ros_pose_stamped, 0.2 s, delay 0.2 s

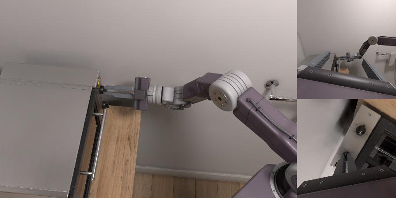R 688 -5 1064, 74 67 -7, -54 52 -66, 9. L 306 297 1295, 63 -77 -7, -76 -59 -27, 110. Camera 132 320 1983, 40 -38 -84, -65 -76 3
right_pose: {position: {x: 0.6878, y: -0.0055, z: 1.0637}, orientation: {x: -0.488, y: 0.547, z: 0.002, w: 0.680}}
right_gripper: {position: 0.0089}
left_pose: {position: {x: 0.3064, y: 0.2969, z: 1.2953}, orientation: {x: 0.610, y: -0.403, z: 0.651, w: 0.205}}
left_gripper: {position: 0.1100}

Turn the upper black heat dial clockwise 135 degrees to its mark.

right_pose: {position: {x: 0.6882, y: -0.0057, z: 1.0629}, orientation: {x: -0.489, y: 0.547, z: 0.000, w: 0.680}}
right_gripper: {position: 0.0239}
left_pose: {position: {x: 0.3070, y: 0.2971, z: 1.2951}, orientation: {x: 0.610, y: -0.403, z: 0.651, w: 0.204}}
